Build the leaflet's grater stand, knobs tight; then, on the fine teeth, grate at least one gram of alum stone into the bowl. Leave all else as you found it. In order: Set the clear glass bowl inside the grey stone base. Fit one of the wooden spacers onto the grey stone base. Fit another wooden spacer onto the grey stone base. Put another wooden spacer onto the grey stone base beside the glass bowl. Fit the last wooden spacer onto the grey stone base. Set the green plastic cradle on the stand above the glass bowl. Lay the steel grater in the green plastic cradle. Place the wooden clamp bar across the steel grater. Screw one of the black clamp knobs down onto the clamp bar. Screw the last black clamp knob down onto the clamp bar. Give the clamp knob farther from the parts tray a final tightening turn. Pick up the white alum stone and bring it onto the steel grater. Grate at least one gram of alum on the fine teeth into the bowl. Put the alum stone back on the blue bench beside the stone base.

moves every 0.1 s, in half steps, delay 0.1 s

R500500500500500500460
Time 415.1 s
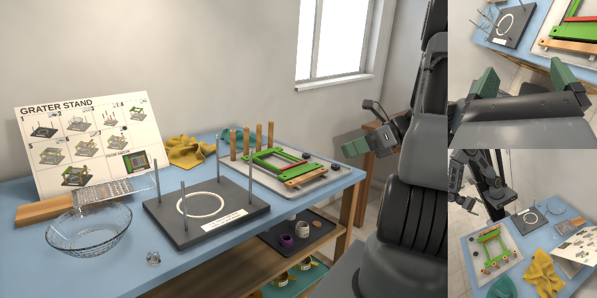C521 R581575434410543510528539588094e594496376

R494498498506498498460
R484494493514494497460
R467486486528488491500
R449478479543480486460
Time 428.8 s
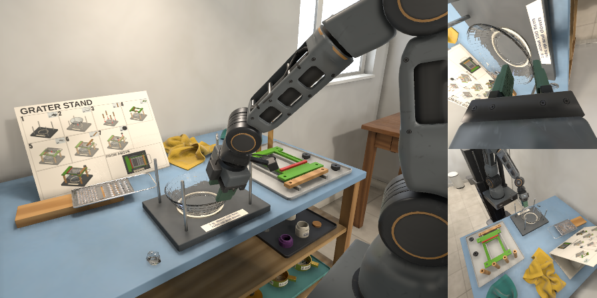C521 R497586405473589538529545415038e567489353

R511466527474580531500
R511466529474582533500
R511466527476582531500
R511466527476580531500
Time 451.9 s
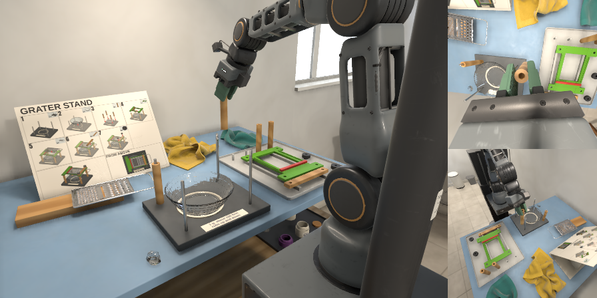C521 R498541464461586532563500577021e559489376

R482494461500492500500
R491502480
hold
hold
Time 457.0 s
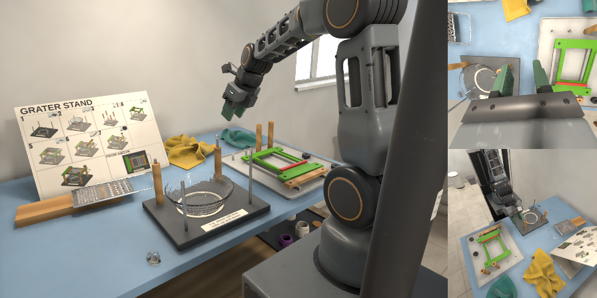C521 R506558473465587534570501571038e558489381

R565504607502520500500
R565506607502520500500
R563516603502520500500
R563528603502520498500
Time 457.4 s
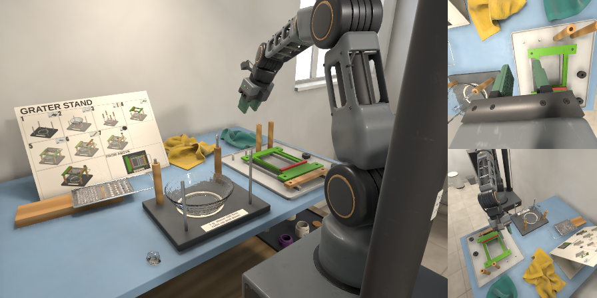C521 R520559497470587539580501560038e556494396

R559540599502518500500
R551548591502518500500
R538552574502514500500
R525548557502510500500
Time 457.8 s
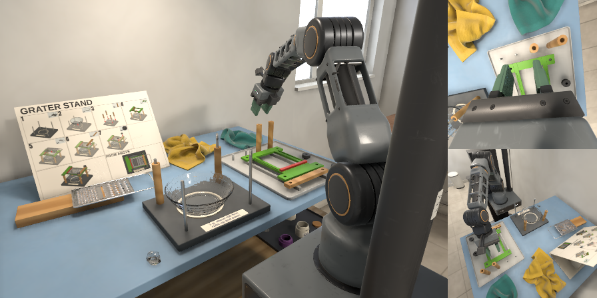C521 R532568517476587543587501549038e557504413

R512536535502506500500
R503524518502504500500
R500512506
hold
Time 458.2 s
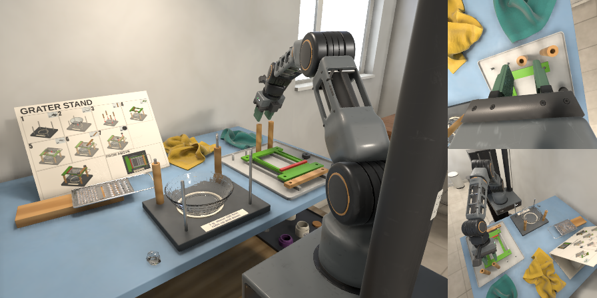C521 R535575524477587544589500545038e558510421

hold
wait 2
R498506502
R496516506
R492530508
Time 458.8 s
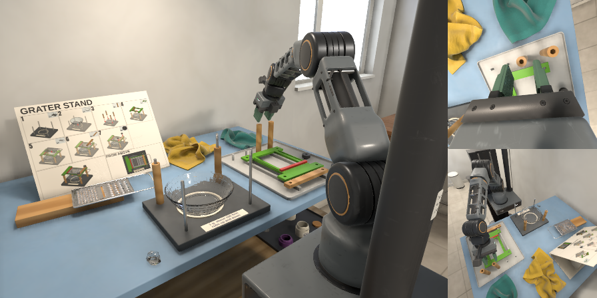C521 R535575524477587545589500545038e557511421

R490540509
R491540512
R493538512
R495526510
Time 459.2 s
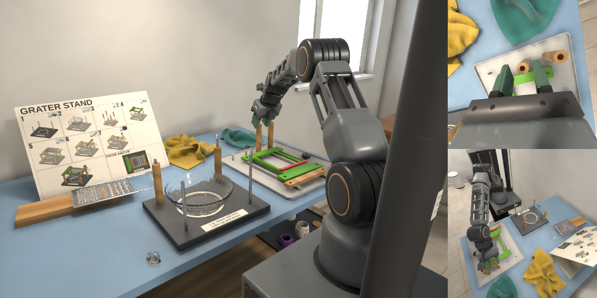C521 R533583526477587544589500545038e556515424

R496514506
R498506502
hold
hold
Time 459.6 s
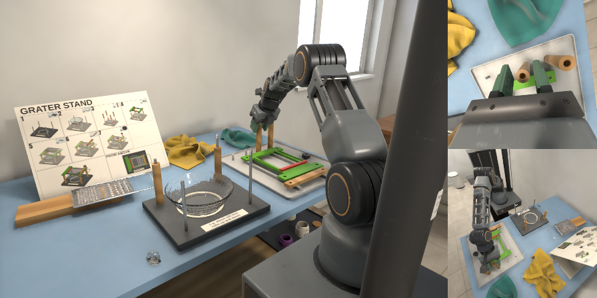C521 R532587528477587545589500545038e556517426

hold
R502500500500500500462
hold
hold
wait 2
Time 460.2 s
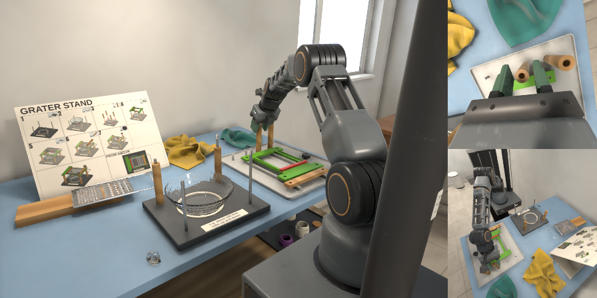C521 R532587528477587545589500545038e556517426

hold
hold
hold
R500494500
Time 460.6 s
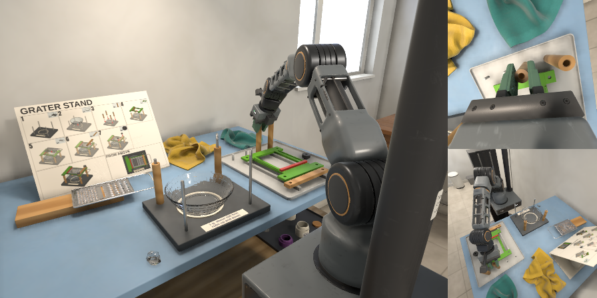C521 R532587528477587545589500545021e556517426

R500484500
R500468500
R500450500
R496438494500498500500
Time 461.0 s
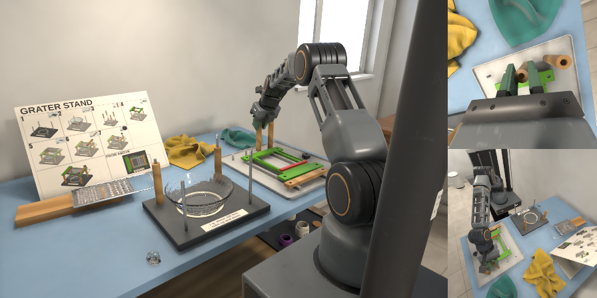C521 R532584528477587545589500545021e556516426

R493430484498494498500
R484434463498488496500
R473448441496480496500
R462462416494472494500
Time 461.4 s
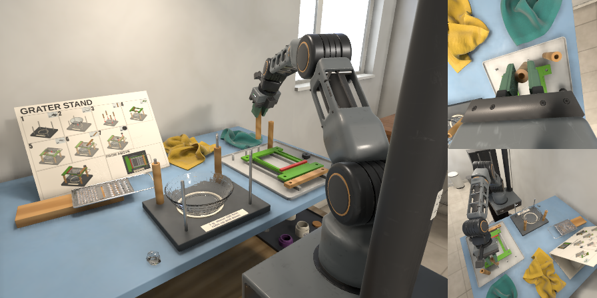C521 R531569524476587543587499549021e556510420

R455474398492464492500
R452480387492462492500
R450482385492462494500
R448482383494460496500
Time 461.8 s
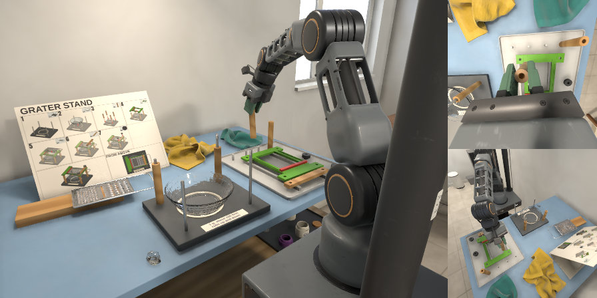C521 R522563503472590533572497569021e555499406

R450482383494458496500
R450482383494458498500
R450482385494460498500
R448482383494460500500
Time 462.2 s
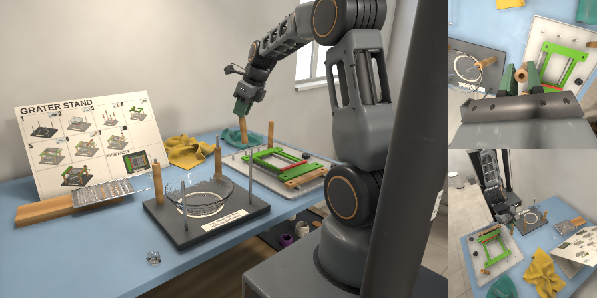C521 R511558477467592520548498588021e556492390

R448480383494458502500
R450480383496458502500
R450480383496460502500
R450480383496460504500
